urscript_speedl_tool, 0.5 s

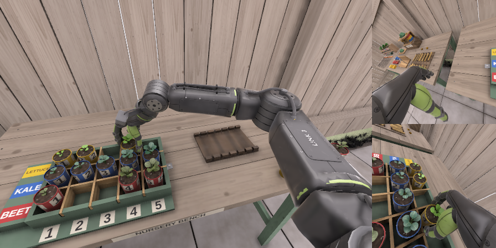R -188 392 393, -8 99 -12, -87 -1 50, 61, tips 15 9 124, 23 85 125, 6 85 125, -10 40 66, -22 39 60. L -555 247 21, 1 100 1, 87 0 -50, 96, tips 15 12 123, 21 -106 124, 4 -106 125, -13 -107 122, -28 -104 102. Base. Head -25 38. Camera 1285, 0 61 79, 100 0 0

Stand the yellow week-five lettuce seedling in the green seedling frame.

speedl(in_tool([-0.013, -0.020, -0.120, -0.01, 0.00, 0.08]), a=5) # right
rq_move(76) # right
set_thumb([0.000, -0.008, 0.000]) # right
set_index([0.001, 0.006, 0.000]) # right
set_middle([0.001, 0.006, -0.001]) # right
set_ring([0.000, 0.000, 0.000]) # right
set_little([0.000, 0.000, 0.000]) # right
speedl(in_tool([0.000, -0.001, 0.000, 0.00, 0.00, 0.00]), a=5) # left
rq_move(0) # left
set_thumb([0.000, 0.000, 0.000]) # left
set_index([0.000, 0.000, 0.000]) # left
set_middle([0.000, 0.000, 0.000]) # left
set_ring([0.000, 0.000, 0.000]) # left
set_little([0.000, 0.000, 0.000]) # left
set_base([0.000, 0.000, 0.000])
set_head([0.00, 0.00])
